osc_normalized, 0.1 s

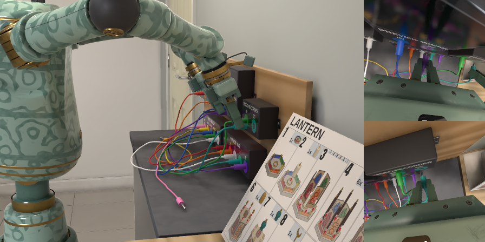R 548 -292 198, 41 1 -91, 1 -100 -1, 13. L 548 -110 196, 42 -21 -89, 0 -97 23, 13. Base. Camera 230 -1344 442, 16 96 -21, 99 -17 0

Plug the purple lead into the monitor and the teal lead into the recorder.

[0.031, 0.000, -0.001, -0.002, -0.012, 0.000, 1.00, 0.031, 0.006, 0.003, -0.001, -0.012, -0.001, 1.00, 0.000, 0.000, 0.000]
